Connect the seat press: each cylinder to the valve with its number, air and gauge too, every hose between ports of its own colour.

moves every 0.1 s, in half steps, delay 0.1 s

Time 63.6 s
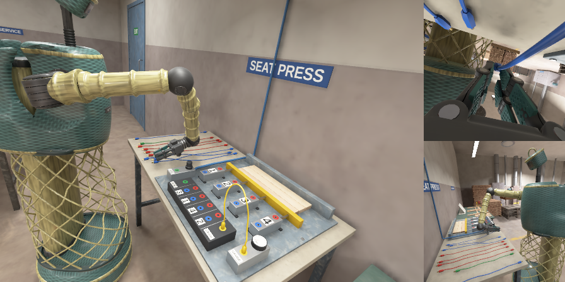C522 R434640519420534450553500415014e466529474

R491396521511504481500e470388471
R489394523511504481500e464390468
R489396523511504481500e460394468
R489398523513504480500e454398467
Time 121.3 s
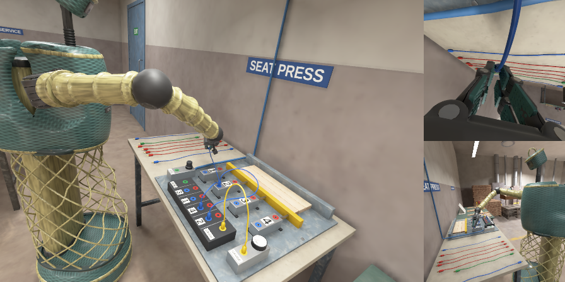C522 R506625537492563577401500490012e454526406

R538448409478496499500
R536454404476496498500
R536456404474496498500e471428502
R538458405474496496500e473438502
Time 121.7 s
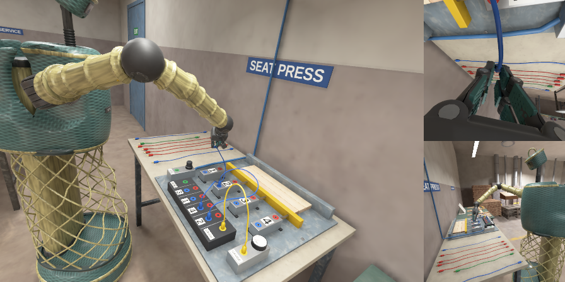C522 R514613517491575566401499487012e448508405

R539460403474496496500e477444507
R539460403474496498500e478448509
R539460403472496496500e480452513
R539458403472496496500e482456513
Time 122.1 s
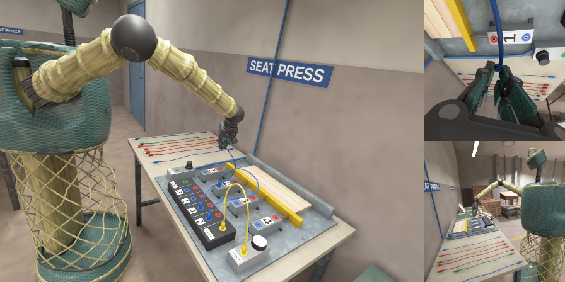C522 R523604496491586551401499484012e443496405

R539458403472496496500e484460516
R539460403472496496500e487464518
R539460403472496496500e489470517
R539460403473496494500
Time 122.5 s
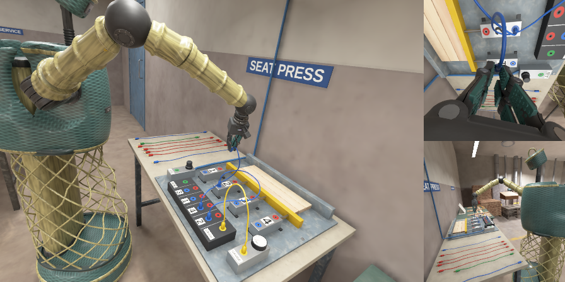C522 R532595474493594533402499481012e439487407

R539460403475496494500
R539460403475496494500
R541460403473496494500e498486516
R539462403473496494500e500492512
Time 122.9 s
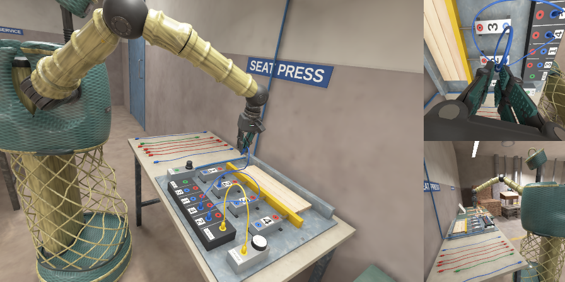C522 R540586452497599515402500478012e437482410

R539468399475496494500e504496511
R541478399477496495500e508502511
R541496401477496495500e515514508
R539518403477496495500e517522507
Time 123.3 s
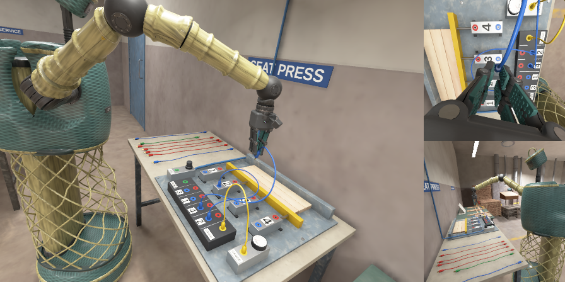C522 R549579431500600497403500475012e437481412

R535544414477496495500e521528509
R529566427479498493500e529536508
R522586449481498493500e529538512
R515600466482496495500e530542515
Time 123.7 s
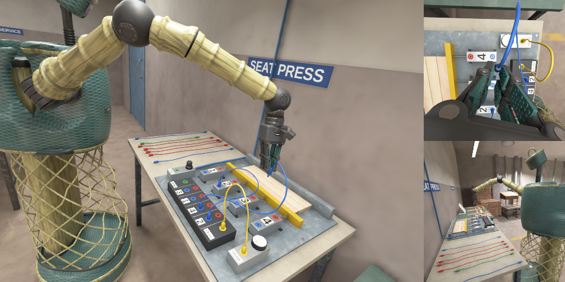C522 R557588412504598481404499473012e442488413

R509608481488496496500
R505610491492498497500
R501612496
R500606502e527556506
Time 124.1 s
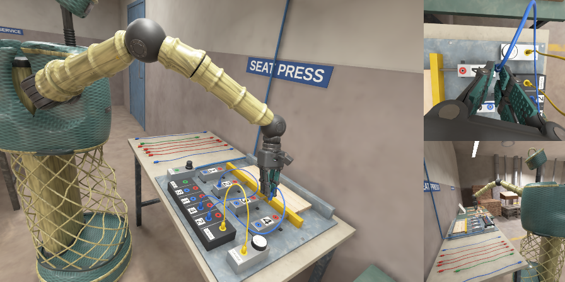C522 R559611406507596473404499471012e449498416

R500588502e520550499
R498568500e516540500
R498534502
hold
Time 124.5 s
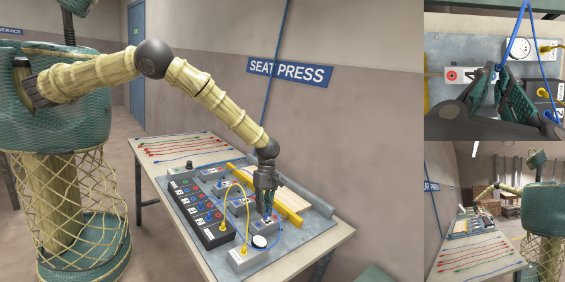C522 R559631406507596472404499471012e454509417

hold
hold
R500500500
R500502502
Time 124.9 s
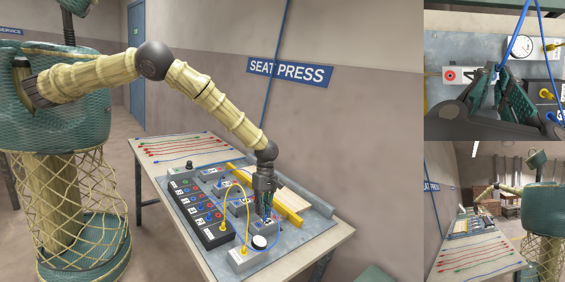C522 R559632406508596472404499471012e454510417

R497506510
R493512519498500500500
R490520527
R492524527498502500500
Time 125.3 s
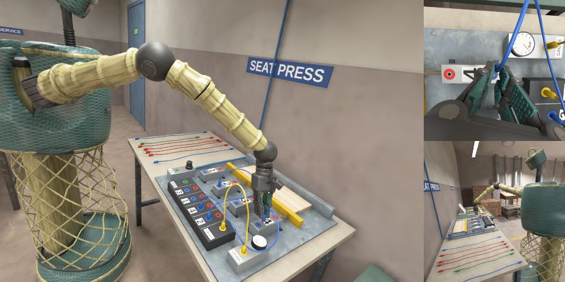C522 R558633408508596472404499471012e455510419

R495524518
R497524506498500500500
R498520502
R500514502
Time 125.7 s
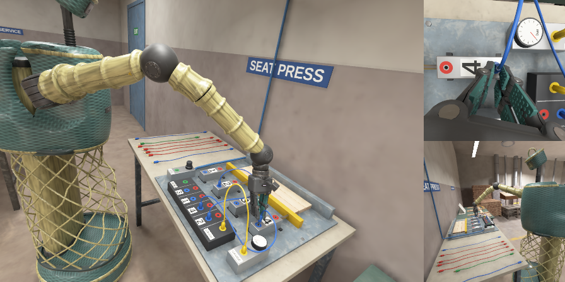C522 R557639412508595470404499472012e457511422

R500510502
R500510500
hold
R500508500502500500500
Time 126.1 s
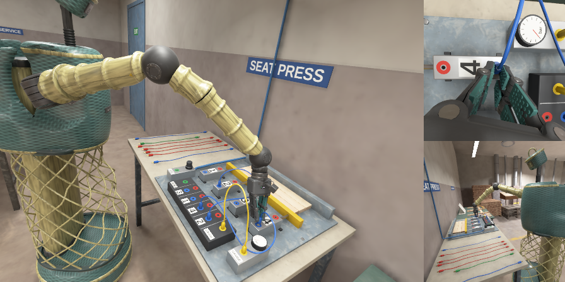C522 R557641412508595470404499472012e457513423

hold
hold
R500514500
R500520500
R500520500
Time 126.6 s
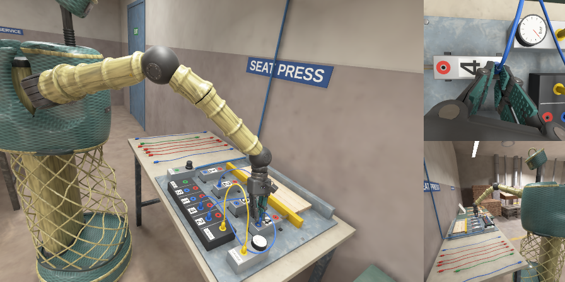C522 R557641412508595470404499472012e457513423

hold
hold
R500516500
R498518500e500514484
R498528498e502518486
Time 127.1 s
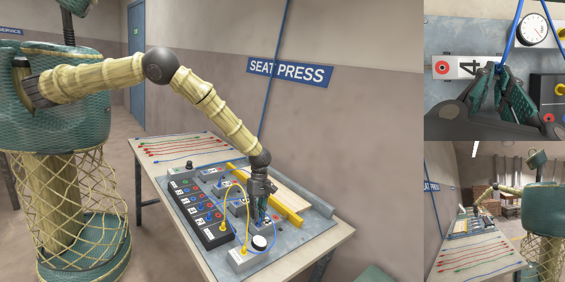C522 R557642412508595469404499472012e458513424

R498536498e505522493
R498544498e507528495
R498550498e505530493
Re504530486
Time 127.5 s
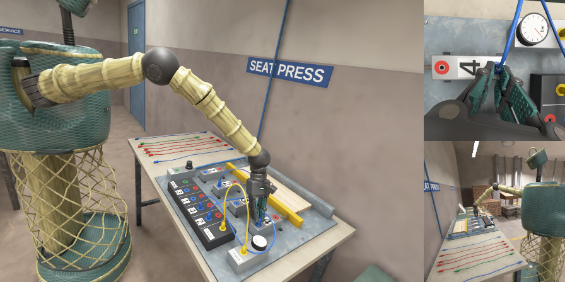C522 R557643412509594468404500472012e458514424

hold
R498526498
R498512498
R500500498
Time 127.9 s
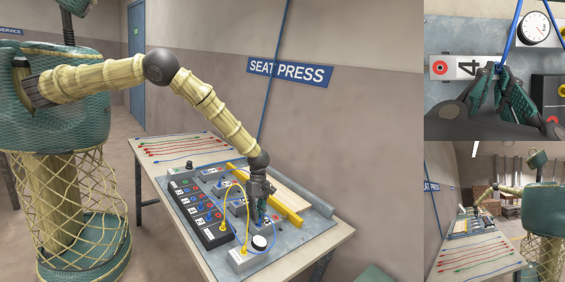C522 R557644412509594468404500472012e458515424

R500490500
R500488500
hold
hold
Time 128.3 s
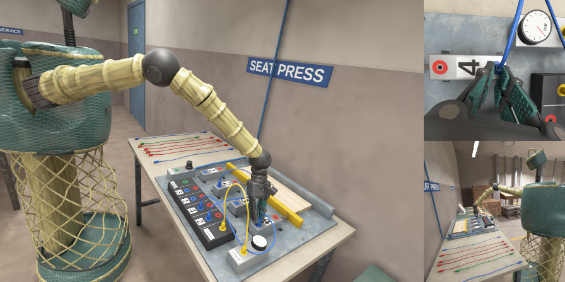C522 R557644412508595471404499472012e457514423

R498496502
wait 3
R500498502500500500500
hold
hold
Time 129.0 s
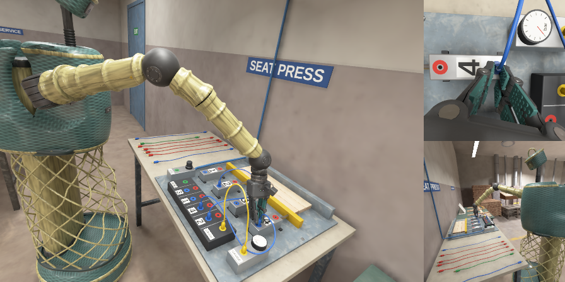C522 R557643412508595471404499472012e457514422

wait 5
R500498502500500500512
hold
hold
hold
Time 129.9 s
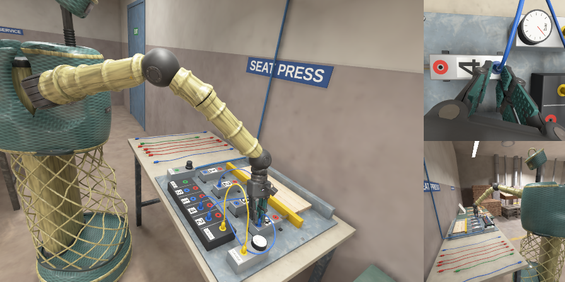C522 R557643412508595471404499472025e457514422

R498496500
R500468500498500500500
R500432500498500500518
R500404502e475442492
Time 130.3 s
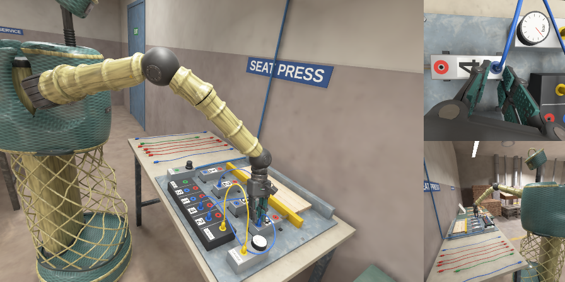C522 R557641412508595471404499472024e457512423

R498392502e470438487
R498390500e469440489
R500392500502498500500e469442489
R497392504506494503500e466448481
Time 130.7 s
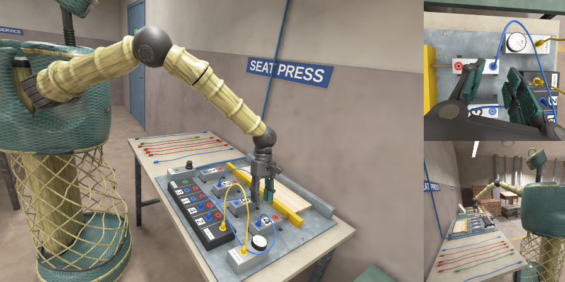C522 R557618412509595470404500472042e451498421

R495388507510490503500e462454470
R490390513515482506500e459460462
R485396520519478509500e460466458
R474404537519476509500e459468460
